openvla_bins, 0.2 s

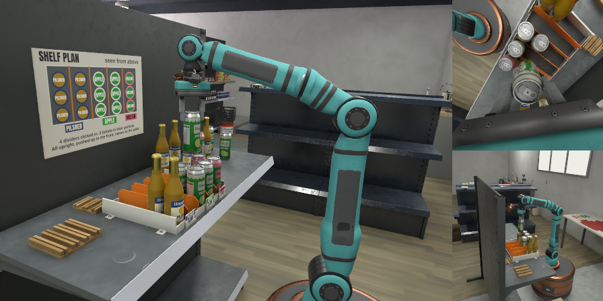R -117 -115 1038, -5 96 27, -91 7 -41, 57. Base. Camera 460, 4 -96 -26

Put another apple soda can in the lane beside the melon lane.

126 130 120 128 128 127 110 128 128 128
